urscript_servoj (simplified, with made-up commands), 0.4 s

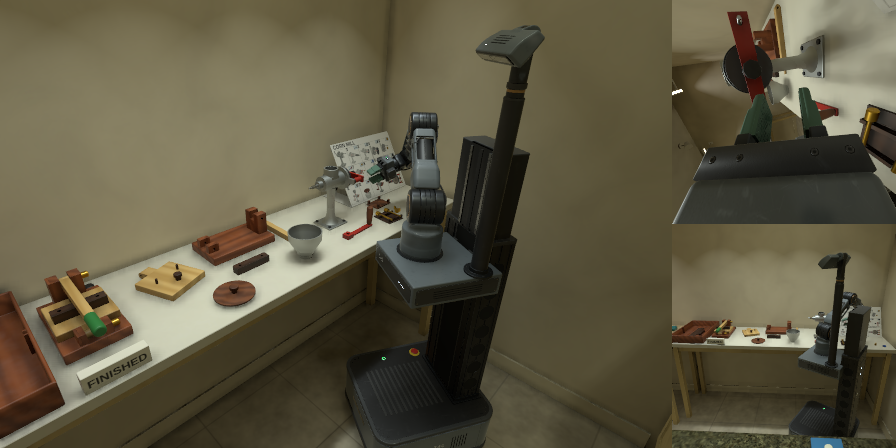R joints 109 41 90 58 93 -58, 66 -465 172, 93 8 -36, -34 -22 -92, 36. Torso joints 512. Base. Camera 674 1051 745, -25 -86 -44, -96 28 2
servoj([1.9076, 0.7238, 1.5736, 1.0144, 1.6198, -1.0097])
rq_move(158)
set_torso([0.512])
set_base([0.000, 0.000, 0.0000])

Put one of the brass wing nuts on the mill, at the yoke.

servoj([1.9520, 0.6790, 1.5833, 0.8264, 1.4468, -1.1337])
